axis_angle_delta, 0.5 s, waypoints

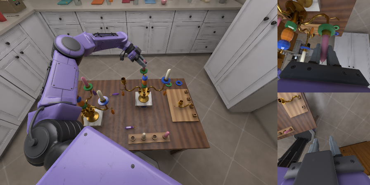R 521 -360 407, 0 0 -100, 39 -92 0, 35. L 645 280 269, 16 -70 -69, 97 26 -3, 23. Base. Head 29 54. Camera 113 34 746, 51 28 -81, 48 -88 0

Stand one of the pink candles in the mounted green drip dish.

right position: 0.1 0.0 0.0; rotation: -0.32 0.95 0.08 0.1
left position: 0.1 0.1 -0.3; rotation: -0.84 -0.13 0.52 0.2; gripper: 0.0
base: 0.0 0.0 0.0
head: -0.1 0.0
